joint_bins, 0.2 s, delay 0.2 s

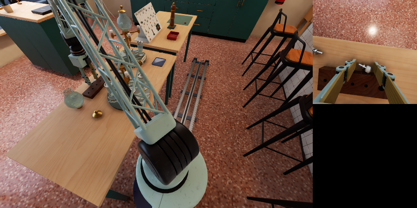R joints 28 52 89 0 39 -30, 797 -412 27, 0 0 -100, 2 -100 0, 66. Torso joints 54. Base. Camera 9 140 727, 24 -58 -78, -93 -38 0

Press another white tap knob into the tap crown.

128 128 128 128 128 128 65 128 128 128 128
